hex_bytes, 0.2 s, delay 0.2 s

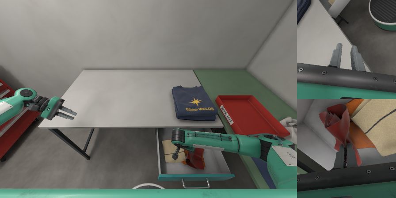R 268 732 265, 52 85 0, -74 45 49, 3. L -420 496 361, 76 64 -4, -56 63 -54, 20. Base. Head 0 45. Camera 1469, 0 71 71, 100 0 0

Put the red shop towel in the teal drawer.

8388668168387D87CFFFF800800800800800800D1B800800800800800
